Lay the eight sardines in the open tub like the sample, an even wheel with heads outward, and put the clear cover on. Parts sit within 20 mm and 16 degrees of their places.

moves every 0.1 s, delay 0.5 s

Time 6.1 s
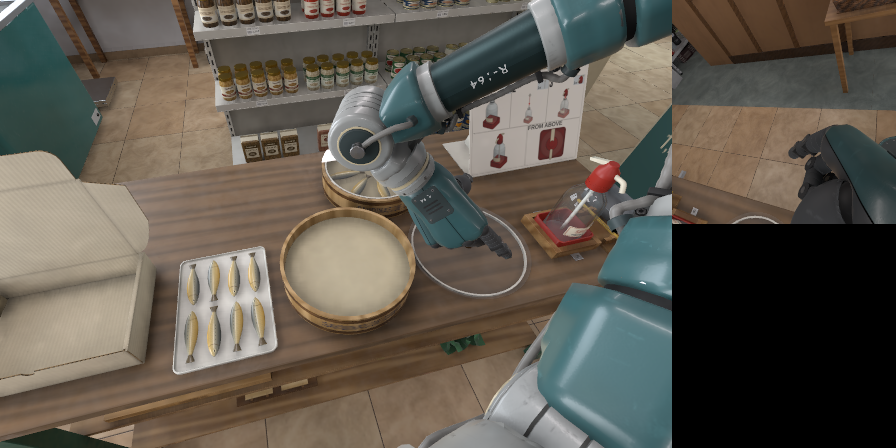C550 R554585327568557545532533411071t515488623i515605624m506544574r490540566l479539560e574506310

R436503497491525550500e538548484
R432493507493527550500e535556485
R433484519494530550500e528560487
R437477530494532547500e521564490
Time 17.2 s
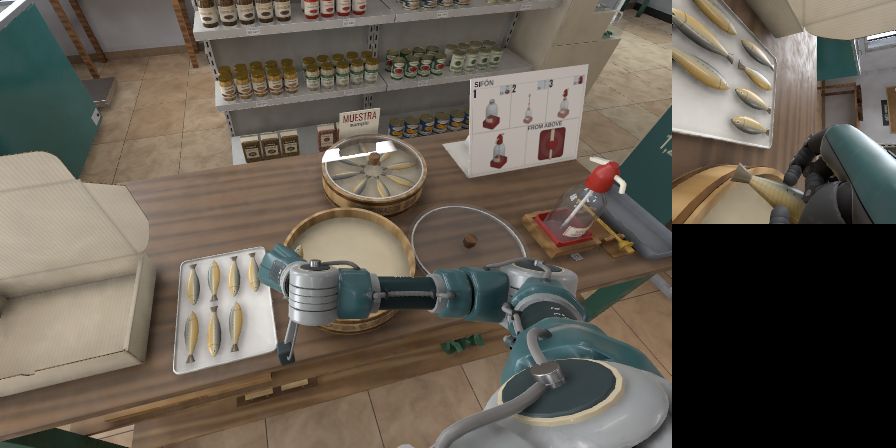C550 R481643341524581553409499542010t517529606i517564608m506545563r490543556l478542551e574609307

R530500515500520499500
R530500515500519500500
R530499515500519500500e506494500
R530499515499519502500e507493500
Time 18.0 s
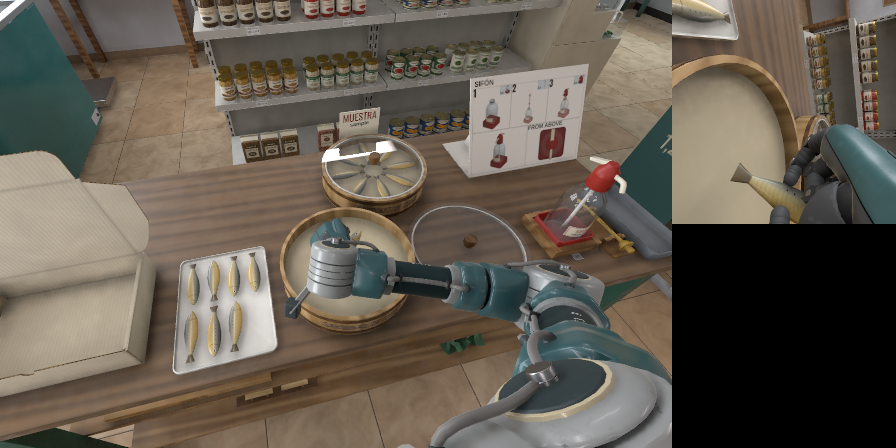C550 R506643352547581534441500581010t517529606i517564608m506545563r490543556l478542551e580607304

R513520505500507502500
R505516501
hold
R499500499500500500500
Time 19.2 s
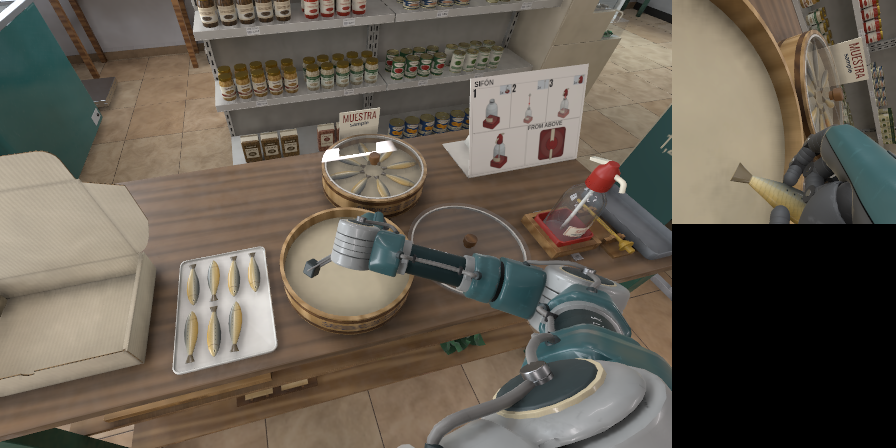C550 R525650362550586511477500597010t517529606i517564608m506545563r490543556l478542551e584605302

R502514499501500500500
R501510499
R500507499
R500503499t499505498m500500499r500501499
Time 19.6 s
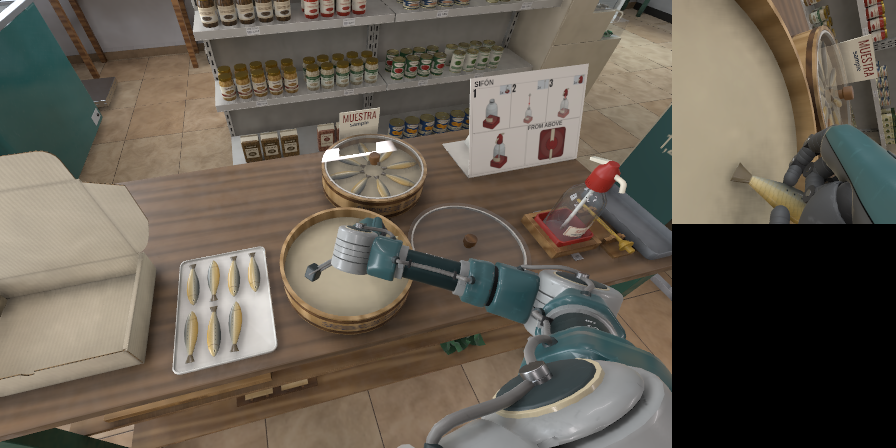C550 R525657363550586511477501597010t517529606i517564608m506545563r490543556l478542551e583607301

R500501499t499503498i501495498
Rt500502499i501496499m500499501r500500501l501499501
Rt500502499m500499503r500499502l501499502
Rr500499503
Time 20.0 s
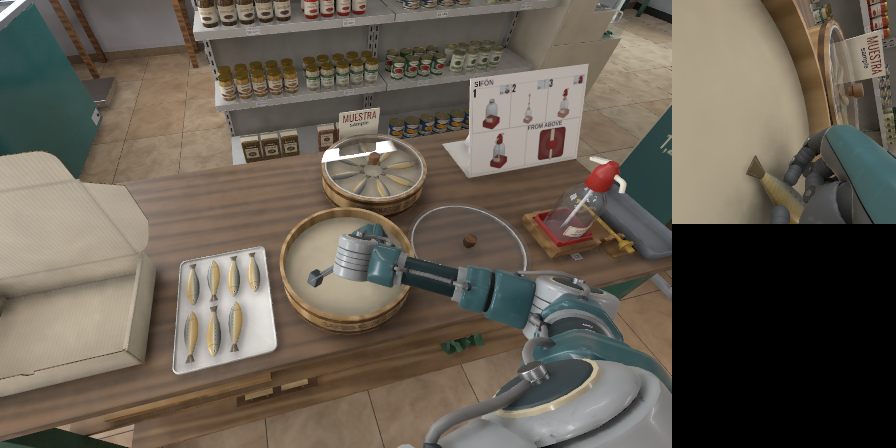C550 R526663364550586512477500597010t517529606i517564608m506545563r490543556l478542551e583609300

Rt500501499i500498499m500500501r500500501
R500499499t500500499i499500500m500501498r500501498l500500499
R500494499t500499500i500501500r500500498
R500487499t500498500i500502500r500500498
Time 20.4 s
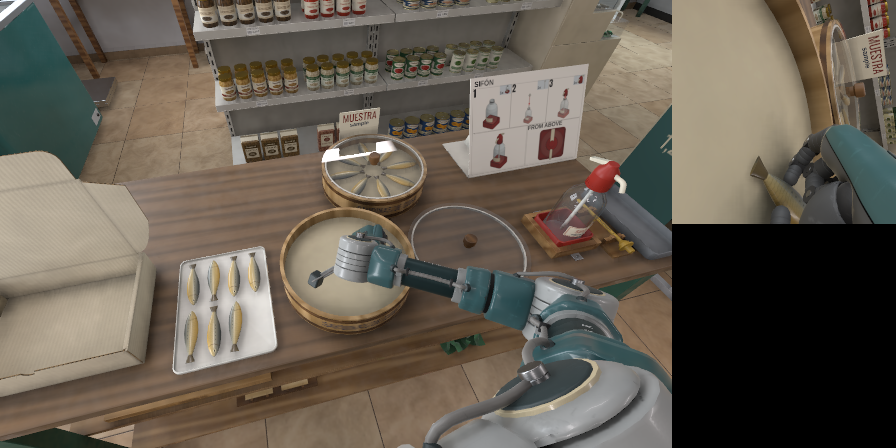C550 R526663364550586512477500597010t517529606i518564608m506545563r490543557l478541552e583609300

R496478497500499499500t500497501i500502500l500501499
R490470494501497498500t499496500i499504500m500499501r500500501l500500501e500492509
R481470490501492496500t499495500i499505499m500499505r500500503
R472480487502487494500m500500506r500499503l501498505
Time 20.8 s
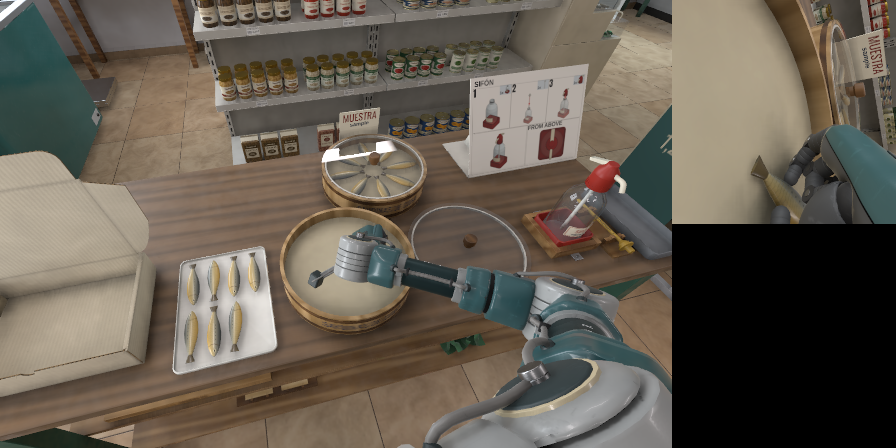C550 R526663364550586512477500597011t517529606i517565608m506545564r490543557l478541552e583609300

R466491483502483493500m500500506r500498506l500499504
R464497481502482494500t501500500m500500505l500500502
R463499481501481497500m500499504r500499505l500500502
R462500481500481499500m500499503r500500502
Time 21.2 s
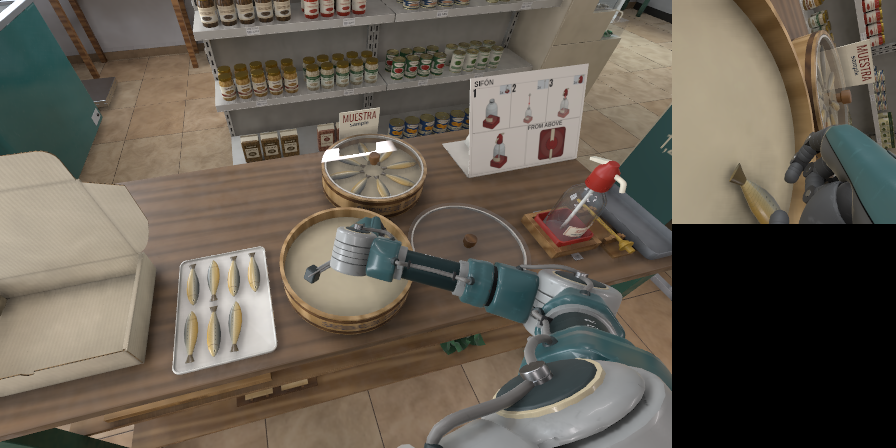C550 R524654363551585514474499597016t516525606i517569608m506544564r490542557l478541552e583607301

R462500481500480500500r500500502
R462500481500480501500m500500501l500500502e492501503
R463500481500480501500e492501504
R463499481500480500500e490502504
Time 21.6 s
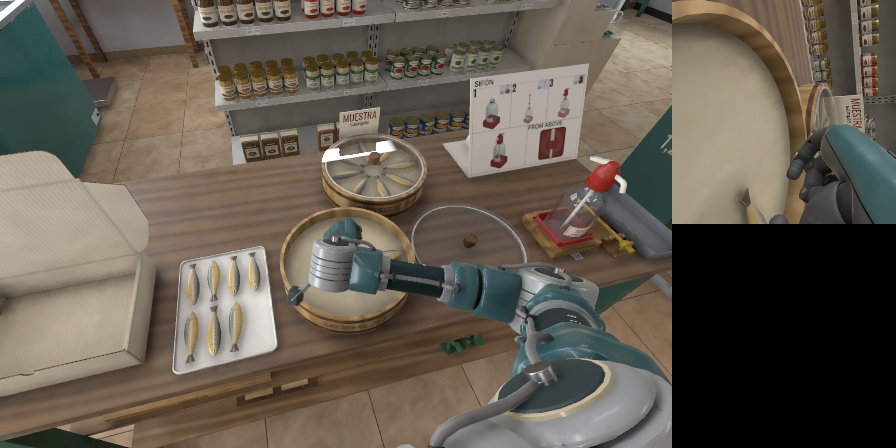C550 R513650358554580527456500590020t516522606i517571607m506544571r490540563l478540556e578609304

R462500481500480500500l501499501e489504504
R462499481500480501500e488502505
R462500481500480501500
R463499481500480500500
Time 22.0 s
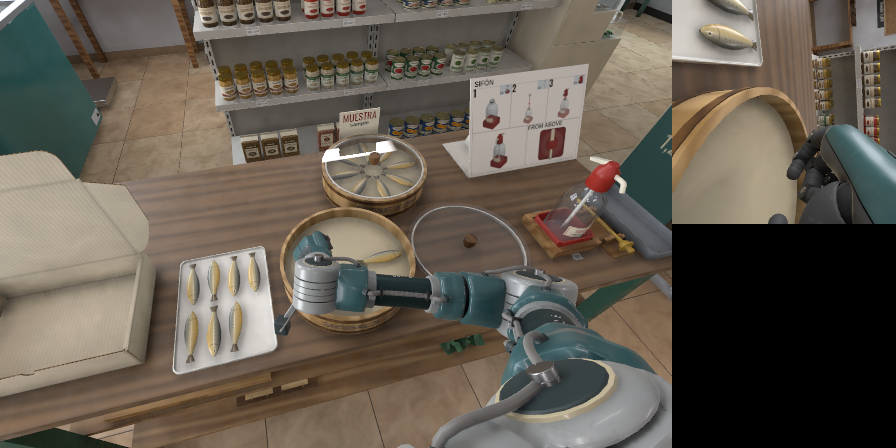C550 R495650351544579542431500572019t517523606i517571607m506543574r490540566l478540558e574611305

R463500481499480500500
R462500481499481500500
R462500481499481501500
R463500481499480501500
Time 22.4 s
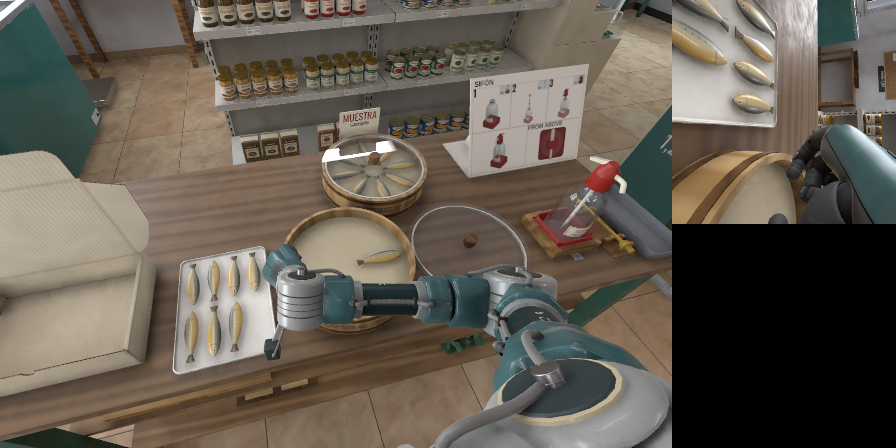C550 R479650344531579553413500550019t517523606i517571607m506543574r490540566l479539560e569612307

R464504482498480501500e485496509
R466512483497481500500e484496509
R473521486497485500500
R485529492498491501500
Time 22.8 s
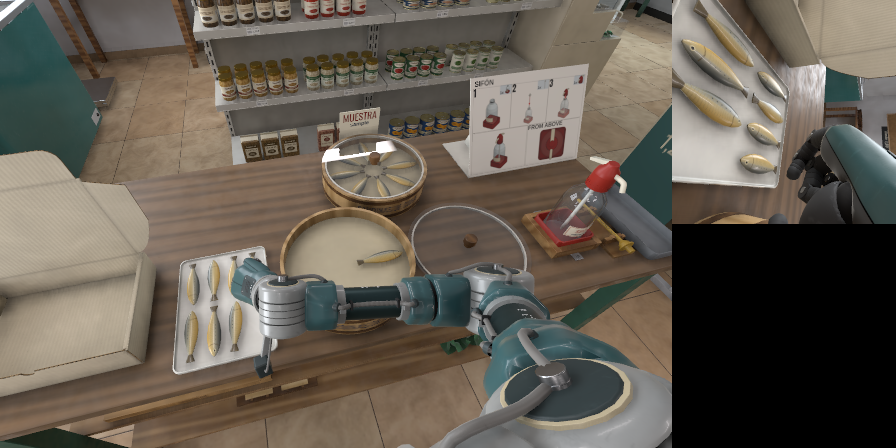C550 R464650337516579559403501525019t517523606i517571607m506543574r490540566l479539560e563614309

R495526496499496501500
R500514498
hold
hold
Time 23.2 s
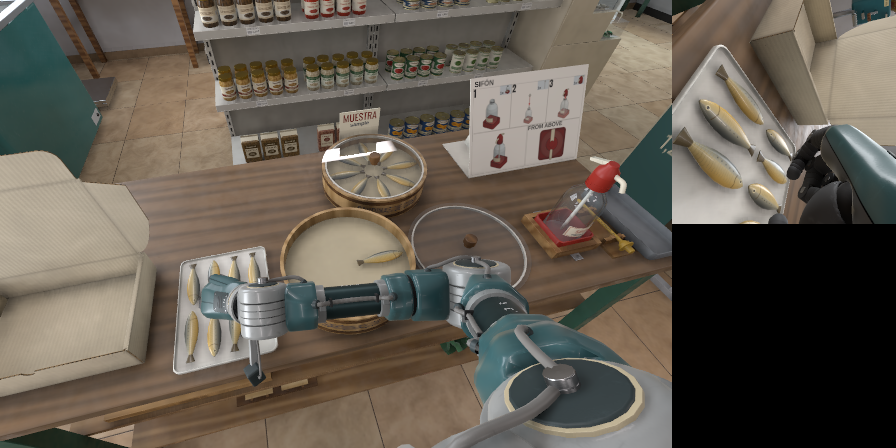C550 R449653330500581559400501498019t517523606i517571607m506543574r490540566l479539560e556613312

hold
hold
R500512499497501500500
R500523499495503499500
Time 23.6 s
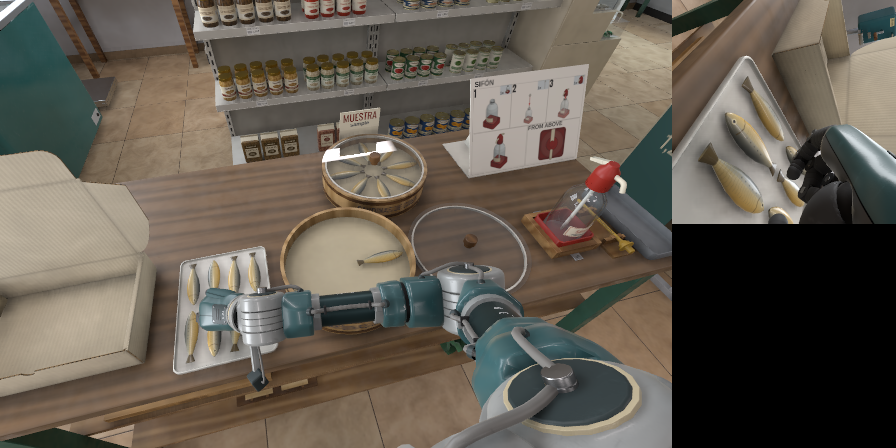C550 R447661329496582557400500493019t517523606i517571607m506543574r490540566l479539560e554615310

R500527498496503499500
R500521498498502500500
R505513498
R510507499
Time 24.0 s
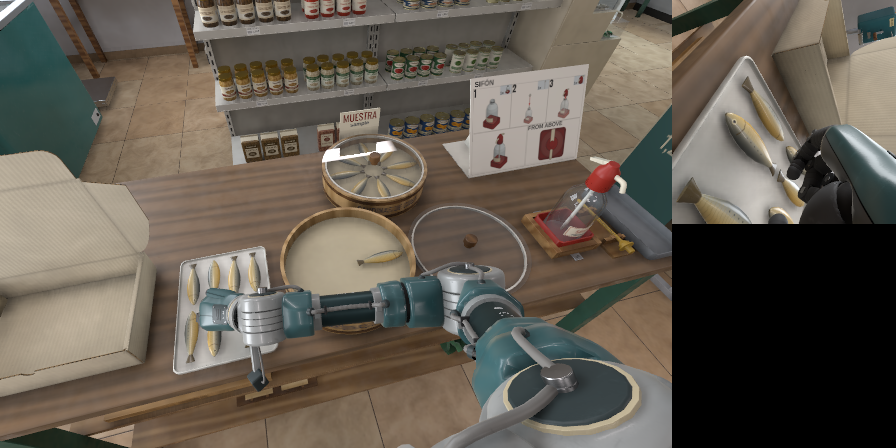C550 R447662329496582557400500493019t517523606i517571607m506543574r490540566l479539560e554615310

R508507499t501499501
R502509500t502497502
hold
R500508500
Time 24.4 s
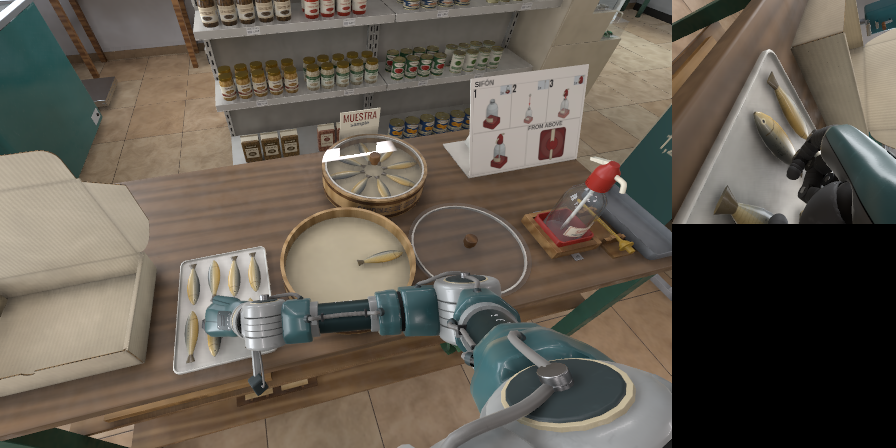C550 R447671329498585553400500496019t516523606i517571607m506543574r490540566l479539560e553618308

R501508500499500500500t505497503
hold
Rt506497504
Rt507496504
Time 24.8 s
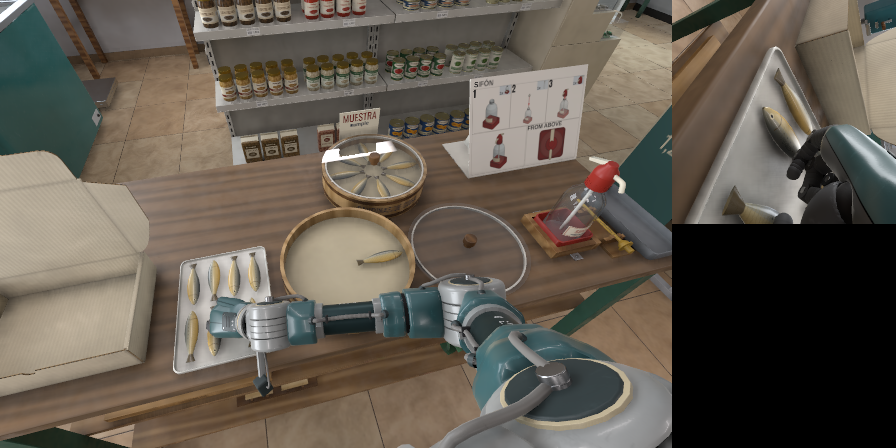C550 R448672329498585553400500496018t514524604i517571607m506543574r490540566l479539560e554618307

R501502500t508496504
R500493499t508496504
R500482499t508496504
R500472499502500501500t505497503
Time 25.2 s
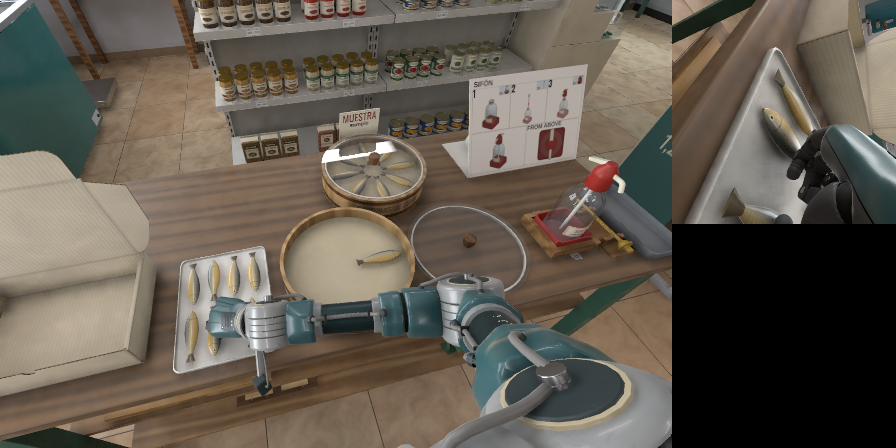C550 R448672329498585553400500496019t513523604i517571607m506543574r490540566l479539560e554618308

R498471499504500501500t498501500
R494479499505500500500t495503498e495495506
R492488499504500500500
hold
hold
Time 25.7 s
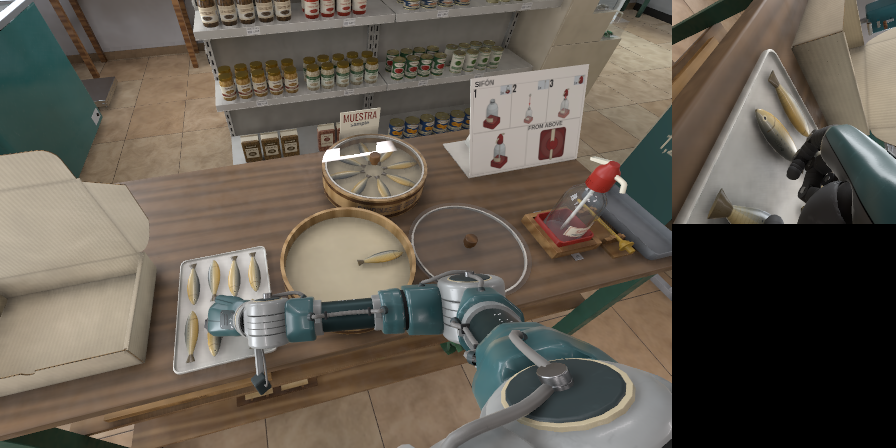C550 R448669328499585552400501496022t521520608i517571607m506543574r490540566l479539560e555617308

hold
hold
hold
R509506499499500500500
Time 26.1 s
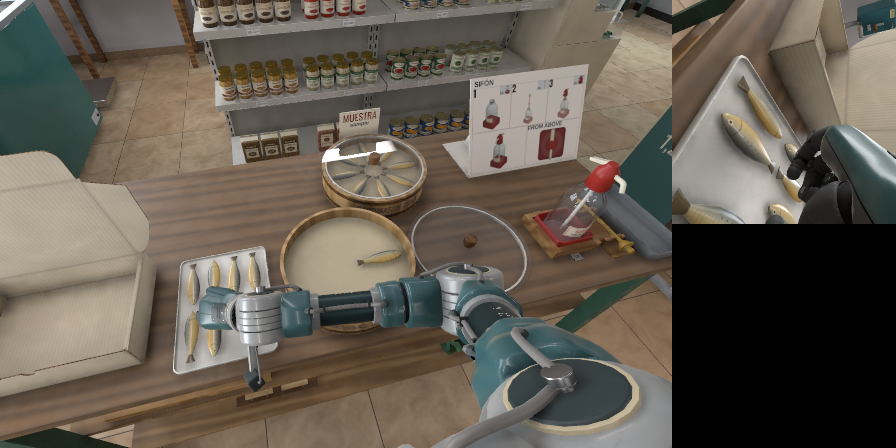C550 R447660329498582557400500496020t518522607i517571607m506543574r490540566l479539560e553616310

R518512499498500500500
R523518498497500500500
R521518498497499500500
R513519498
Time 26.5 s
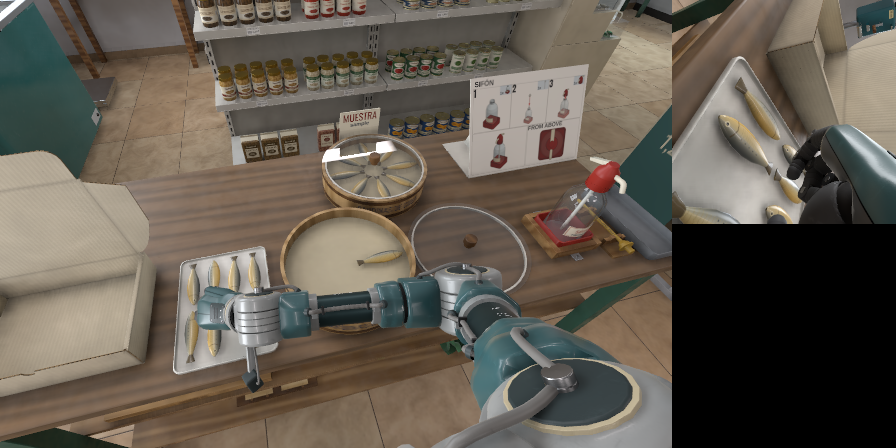C550 R446660329498582557400500496020t517522607i517571607m506543574r490540566l479539560e553616310

R506516499
R500514498
R500511499
R500507499
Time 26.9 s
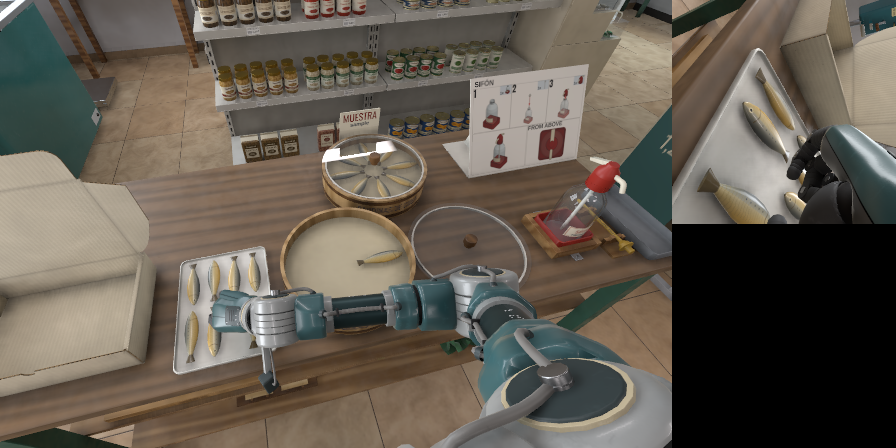C550 R453665328498584554400500496020t517522607i517572607m506543574r490540566l479539560e559615309

hold
hold
hold
R499500498499500500500
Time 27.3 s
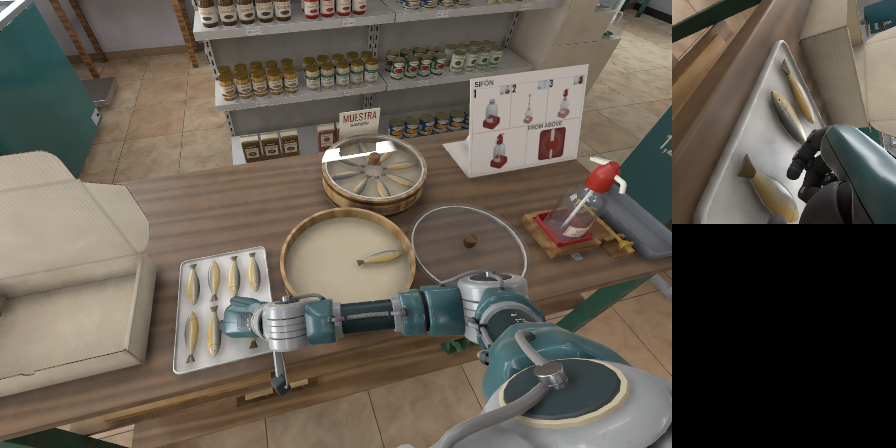C550 R456672328497585553400500495020t517522607i517572607m506543574r490540566l479539560e562616307

R499501498
hold
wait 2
R500501499
R500502499
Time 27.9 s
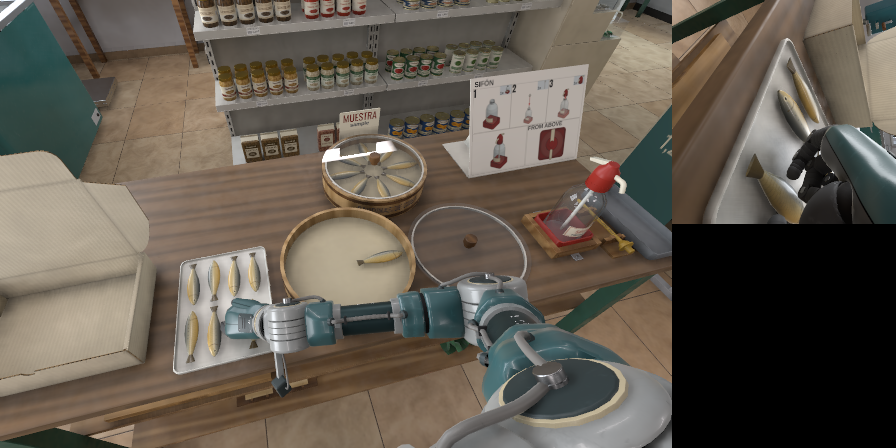C550 R456673328498585553400500495020t517522607i517572607m506543574r490540566l479539560e562616306

hold
hold
R500501499501500499500t500502499i500497500
R500502499t500504499i500495500
Rt500504500
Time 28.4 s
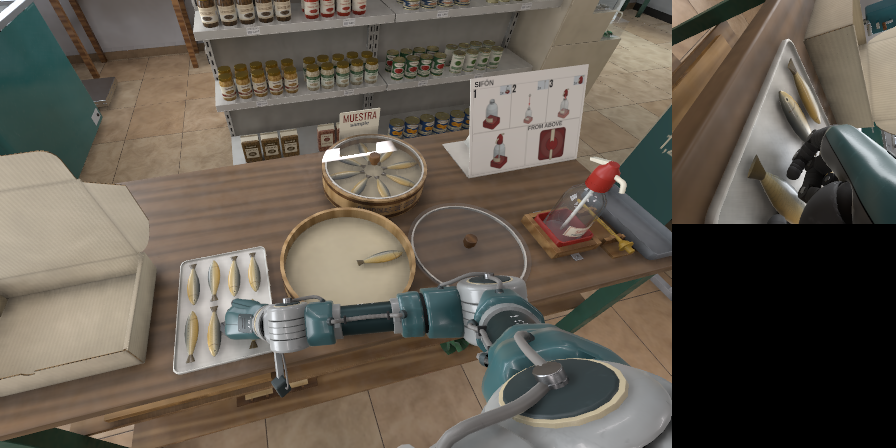C550 R456673328497585553400500495020t517522607i517572607m506543574r490540566l479539560e562616306

Ri501496500
Rt501502500i501496500
Rt501502500i501496501
Rt500499500i500500501
Rt500501499i500498499m500500499r500500499l500500499
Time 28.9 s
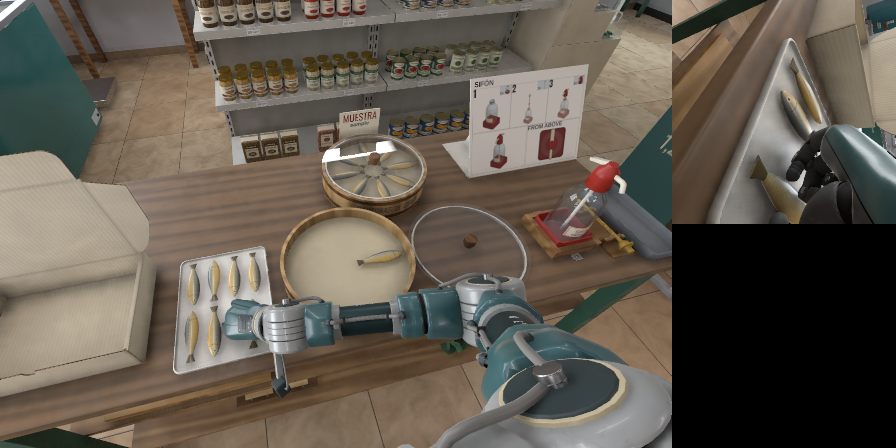C550 R456674328498585553400500495017t517524606i517569607m506543574r490540566l479539560e561617306

Rt500504498i500496498m500500497r500500497l500500497
Rt500505498l501500497
Rt500505499i501494499m500500497r500500497
Rt500505499m500500497r500500497l501501497
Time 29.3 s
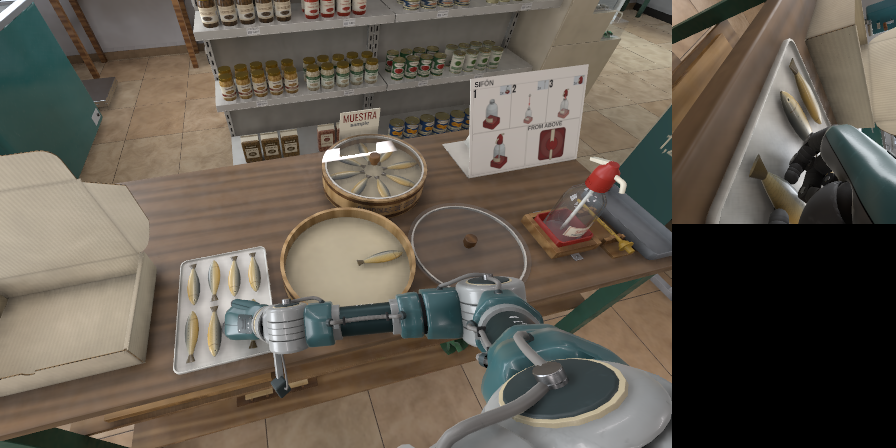C550 R455674328498585553400500495013t517526607i518566607m506543574r490540566l479539560e561617306

Rm500500497
R501501499t500506498i501494498m500500497r500500497l500500498
R501500499i501493498m500500497r499500497l500500498
R501497499m500500497l500500498
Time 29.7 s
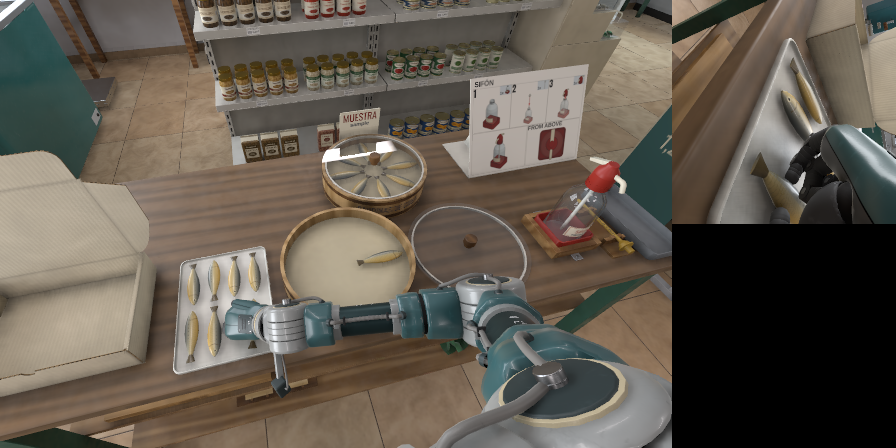C550 R456674328498585553400500495011t517528606i518565607m506543571r491540563l479539557e561617306

R500492499
R499484499t501505498i501495498m500500497r500501498l500501499
R499476499t500503499i500497499m500501498r500501499
R499467500501501500500t500502499i500498499m500501500r500502500l500501500
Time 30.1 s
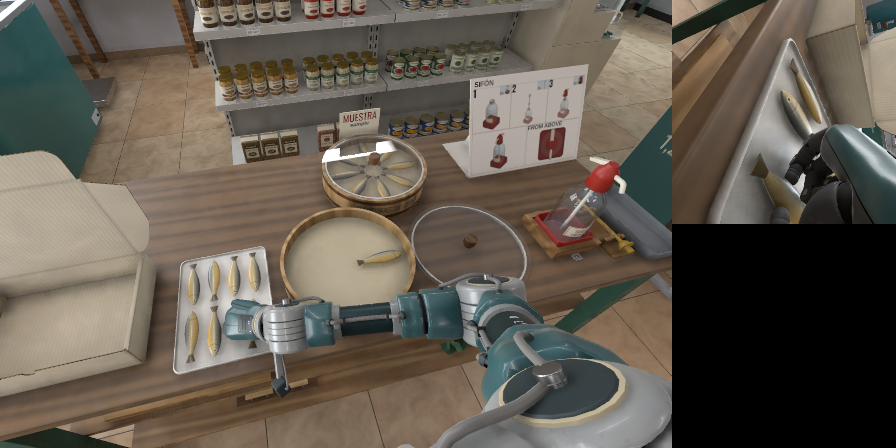C550 R456674328498585553400500495011t517528606i518565607m506543568r491540560l479540554e561617306

R499459499502502500500m500500502l500500501
R501452500504505500500r500501501e499489512
R505448503505508500500m500500502r500500501
R514453511505510500500i501497499r500500501l501500501
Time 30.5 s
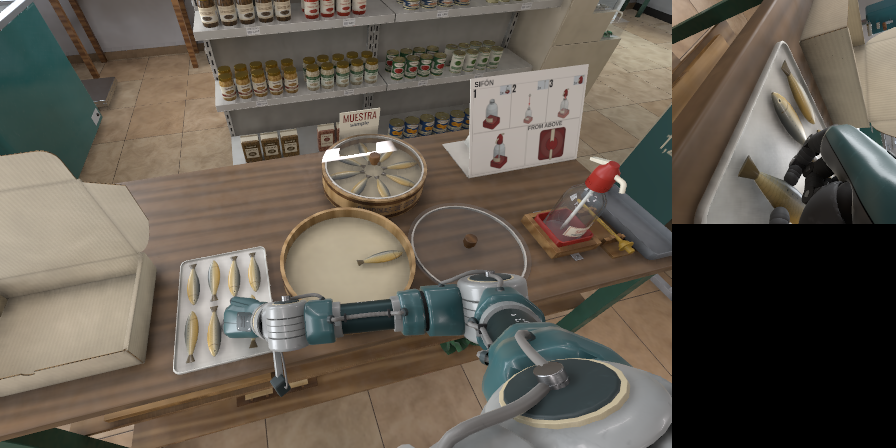C550 R456671328498585553400501495010t517528607i518564607m506544565r490540558l479540552e562616307

R526465520502510499500t500503498i501496499
R536480528501510499500m500500499r500501499l500500499
R541492532500510500500m500500498l500501499
R543499533500510500500t500501499i500497499m500500499
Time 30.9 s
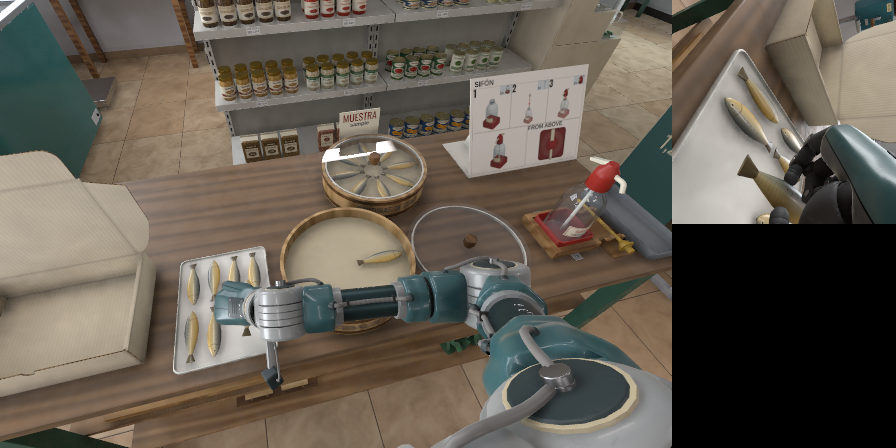C550 R456653329500583556400500500010t517528607i518564607m506544565r490542558l478541553e562612310

R544500534500511499500m500500501r500500501l500500501
R543499534501511499500
R543500533501510500500e531474494
R543500533500510500500
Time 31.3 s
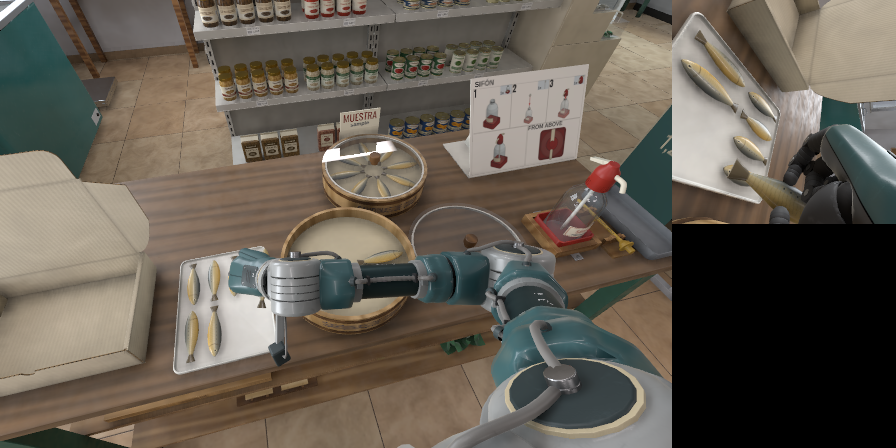C550 R468640338508581558401500514010t517529606i518564608m506544566r490542558l478541553e568606313

R544499534500510500500
R543499533500510500500
R544500533500510500500
R541503532499510501500
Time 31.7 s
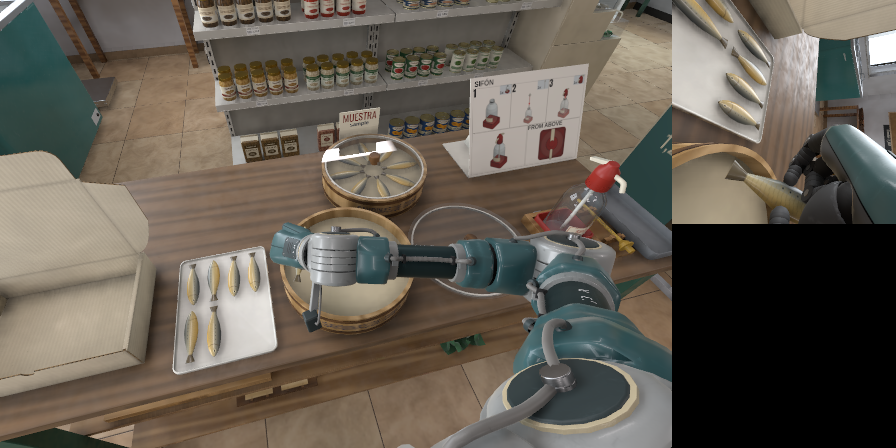C550 R486640352517581556404501528010t517529606i518564608m506544566r490542559l478541553e581598311

R538509529496510502500
R528518521495508503500
R515528511496505502500
R505533503497502501500
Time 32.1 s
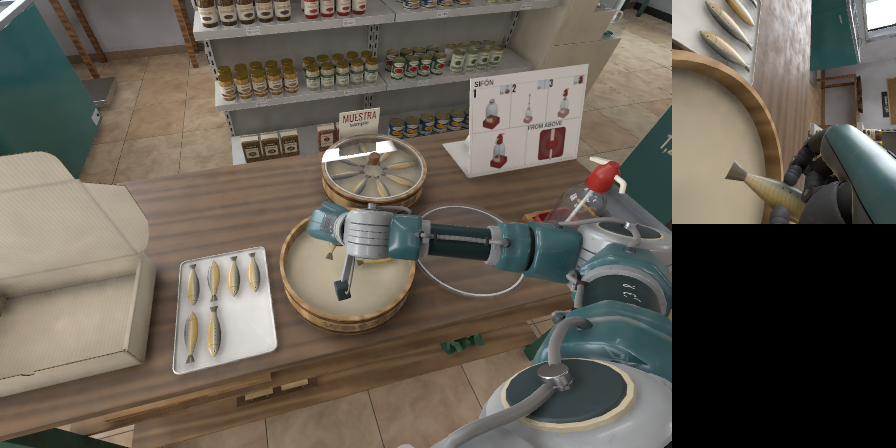C550 R504640366524581553409500541010t518529606i518564608m506544566r490542559l478541553e591588308

R501532500t499501499
R501526500
R501522500
R501516501
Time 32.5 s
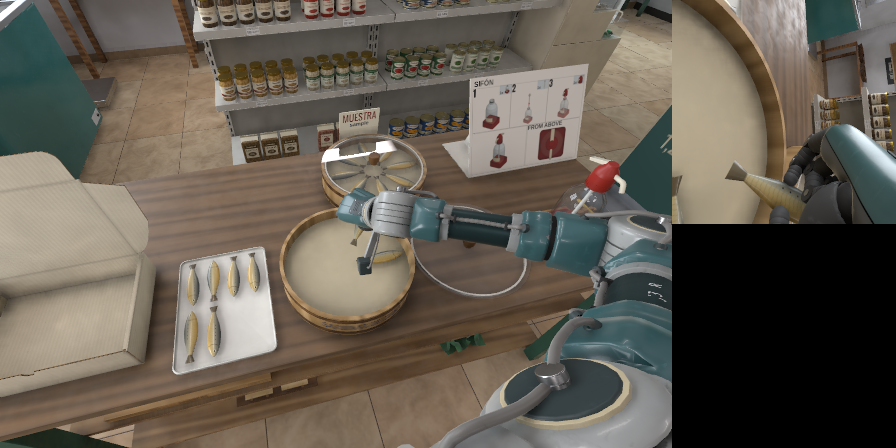C550 R517646376528585545414500552010t518529606i518564608m506544566r490542559l478541553e596583306

R501512500501500500500
R500507499
hold
hold
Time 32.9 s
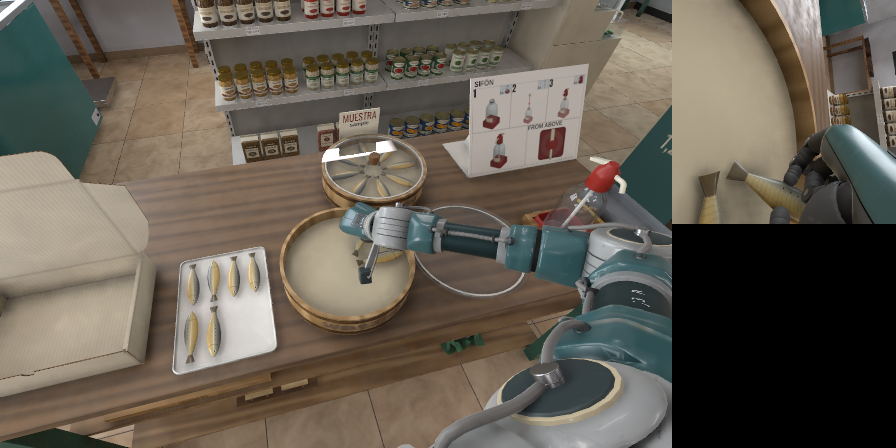C550 R518658377528586543415501553010t517528606i518564608m506544566r490542559l478541553e594588305

hold
R499498499t500501500i500498499
R499497499t501500500i500500501
R500491499t500499500i500501500
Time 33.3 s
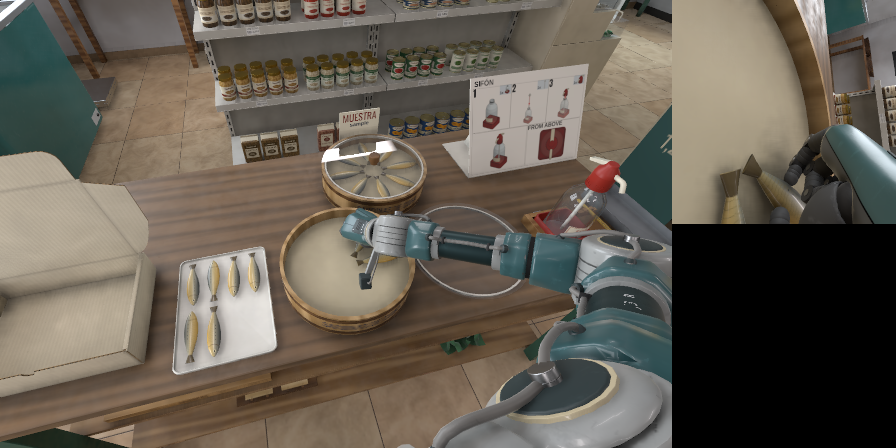C550 R519662378528586544415500553011t517528607i517565608m506544566r490542559l478541553e593591305

R499484499t500498500i500502500
R496473497501500500500t499497500i500503500
R489468492502498499500t499497500i499503500e503488504
R476473482505495497500t499496500i499505500m500499504r500500502l500500502e498496505
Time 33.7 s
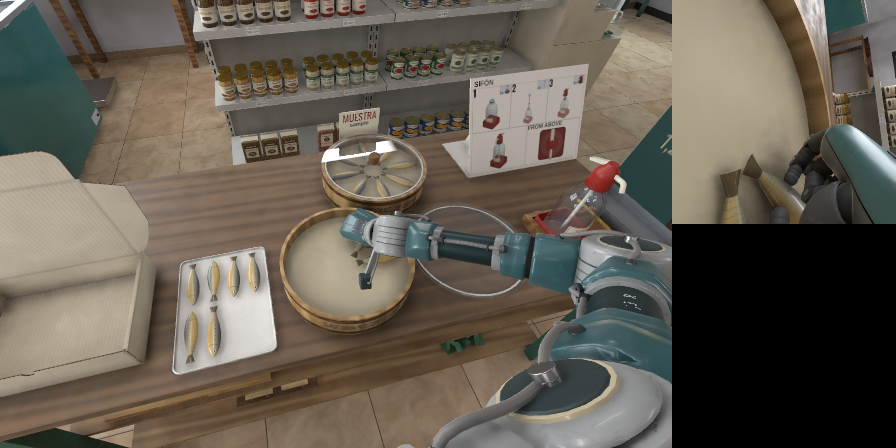C550 R519662378528586544415500553011t517528607i517565608m506544566r490542559l478541553e593591305

R463484473508492496500m500499505r500500503l500500503
R455494468507490497500i500502499m500500506r500501503l501498504
R455498468504490498500r500500502
R455499468501489499500t501500500m500500503r500500502l501499503
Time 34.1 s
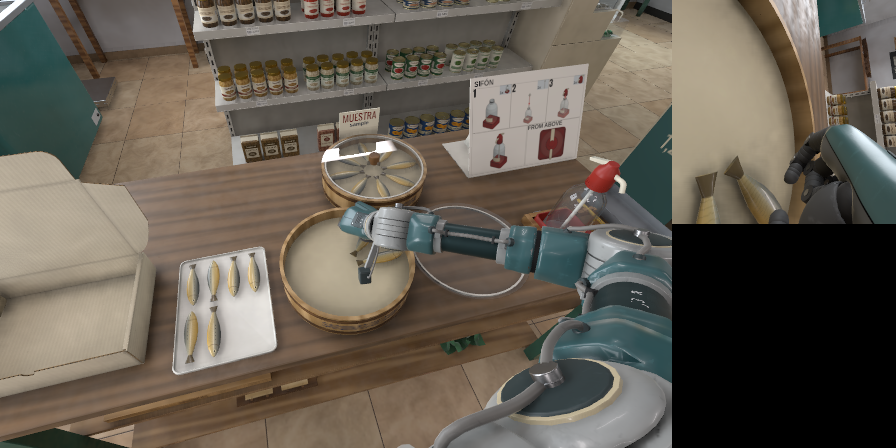C550 R518655377527585545415500553015t517526607i517567608m506544566r490542559l478541553e594589305

R455499468500489500500l500500502
R456499468500489500500r500499501
R455500468500489500500r500499501
R455499468500489500500e473516507
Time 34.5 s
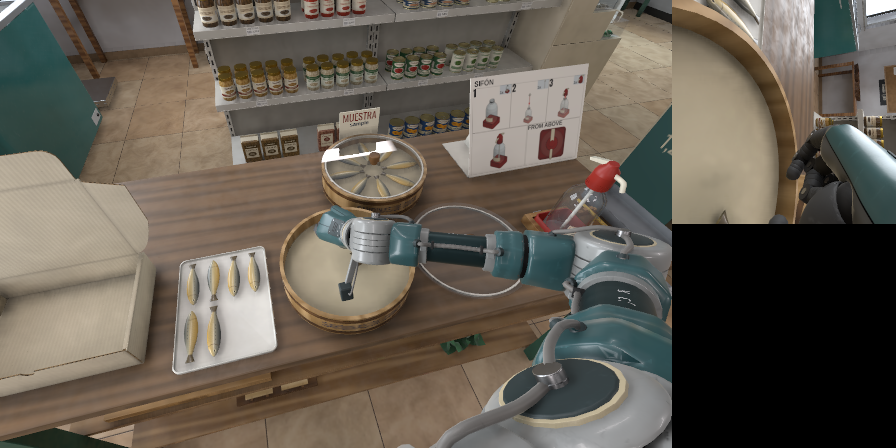C550 R503649368525580555410500543020t516522607i517571608m506543572r490543562l479540557e591591307

R455499468500490500500r500499501e472515507
R456499468500490500500
R456500468500489500500r500499501
R456499468500489501500
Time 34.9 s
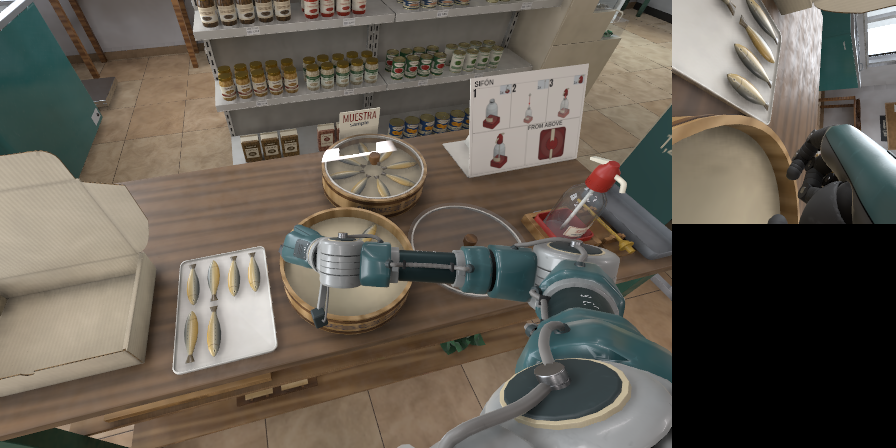C550 R485648355517579558404500529020t517522607i517571607m506543574r490542564l479539559e582599309

R456499468500489501500
R456499468499489500500
R456501469499489500500
R459508471497490500500e466508501
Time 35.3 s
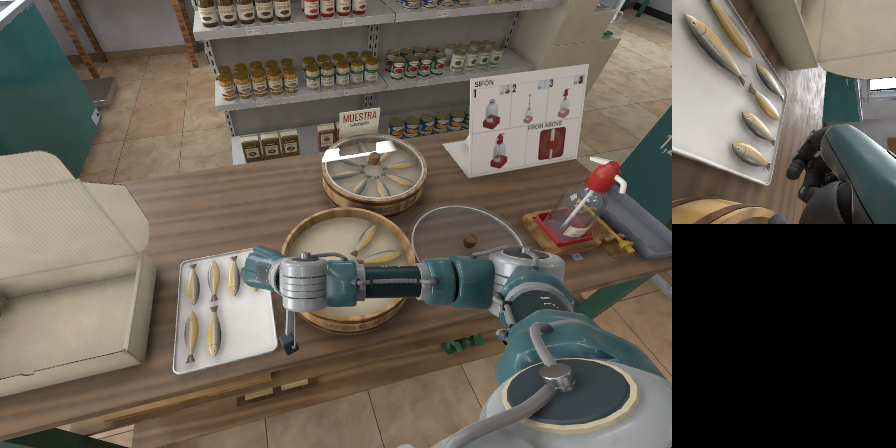C550 R467649343509579560401500514020t517522607i517571607m506543574r490541565l479539560e570606311

R465517474496492500500e471508498
R478524483497495500500e483508495
R491528491
R499520497
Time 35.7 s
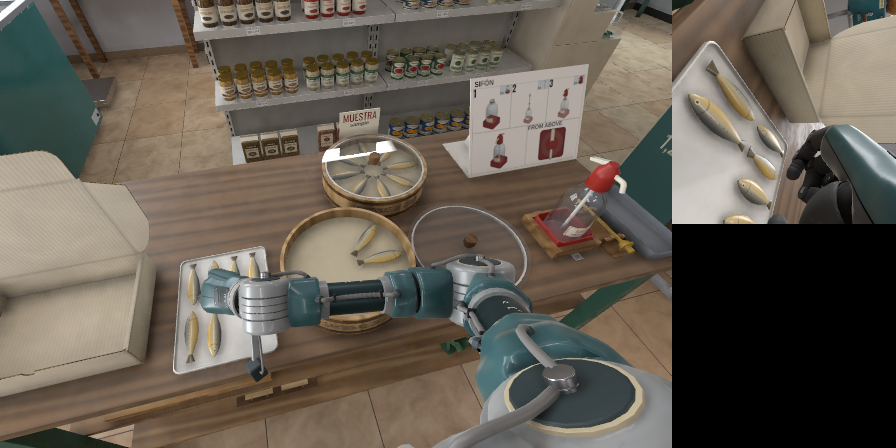C550 R449648331499580561400500499020t517522607i517571607m506543574r490540566l479539560e557613312

R500507499500499501500
hold
hold
hold
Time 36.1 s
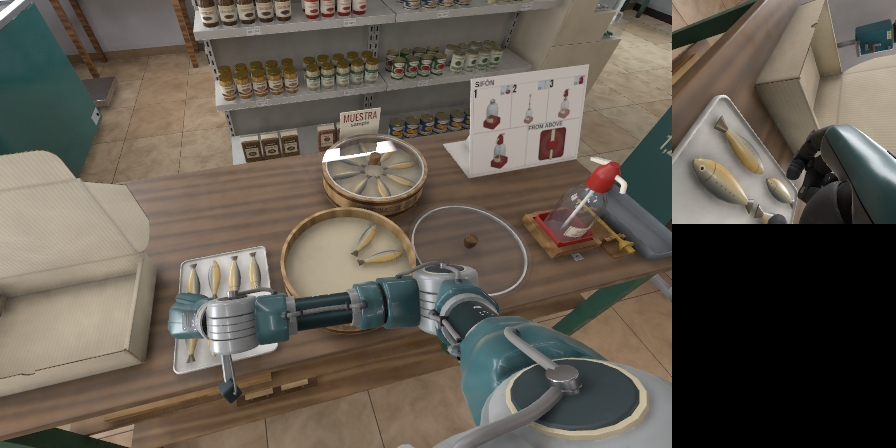C550 R437656322494582557401500490020t517522607i517571607m506543574r490540566l479539560e545616311

R500507498499501500500
R500515498497501500500
R500520498496501499500
R500519498497500499500
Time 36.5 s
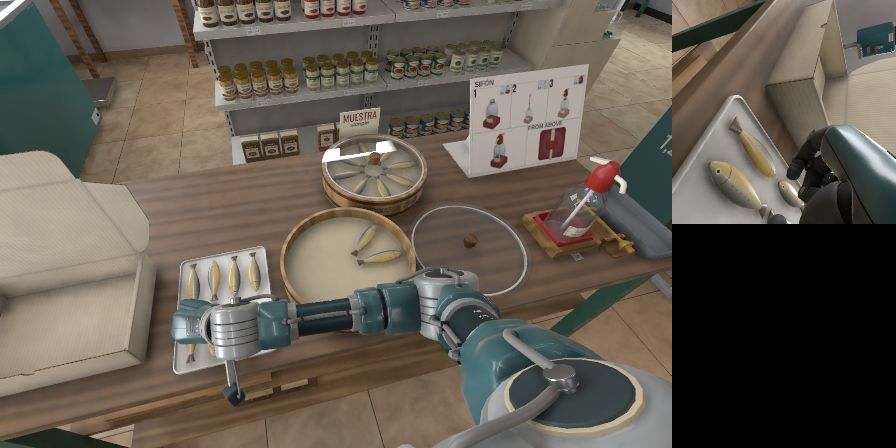C550 R437659322493582557401500489020t517522607i517571607m506543574r490540566l479539560e545618310

R500517498
R501514498499500500500
R506508499
R511505500
R508505500
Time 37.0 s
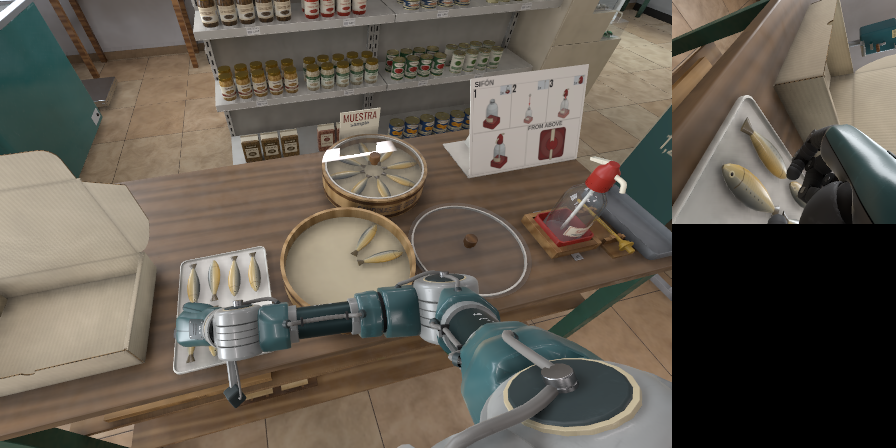C550 R437664322494584554401499490020t517522607i517571607m506543574r490540566l479539560e545619308

R501506499
hold
R499504498
Ri500502502
